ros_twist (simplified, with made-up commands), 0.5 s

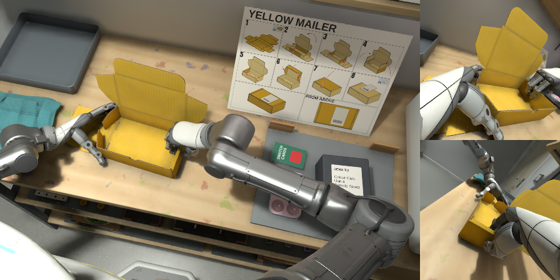R 498 -44 36, 4 14 -99, 20 97 15, 4, tips 17 40 133, 24 59 133, 6 61 133, -11 46 64. L 496 151 30, -8 -86 -50, -100 9 0, 104, tips 8 14 131, 29 -155 104, 5 -151 123, -19 -157 105. Base. Camera 101 -188 969, 43 7 -90, 20 -98 2

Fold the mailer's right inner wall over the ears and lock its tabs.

right_twist: {linear: {x: 0.001, y: -0.001, z: -0.024}, angular: {x: -0.01, y: 0.01, z: 0.01}}
right_gripper: {position: 0.000}
right_thumb: {thumb_x: 0.000, thumb_y: 0.000, thumb_z: 0.000}
right_index: {index_x: 0.000, index_y: 0.000, index_z: 0.000}
right_middle: {middle_x: 0.000, middle_y: 0.000, middle_z: 0.000}
right_ring: {ring_x: 0.000, ring_y: 0.002, ring_z: -0.005}
left_twist: {linear: {x: -0.001, y: 0.000, z: 0.001}, angular: {x: 0.00, y: 0.00, z: 0.00}}
left_gripper: {position: 0.104}
left_thumb: {thumb_x: -0.002, thumb_y: 0.010, thumb_z: -0.003}
left_index: {index_x: -0.001, index_y: 0.002, index_z: 0.001}
left_middle: {middle_x: 0.000, middle_y: 0.000, middle_z: -0.001}
left_ring: {ring_x: 0.000, ring_y: 0.000, ring_z: 0.000}
cmd_vel: {linear: {x: 0.000, y: 0.000}, angular: {z: 0.000}}
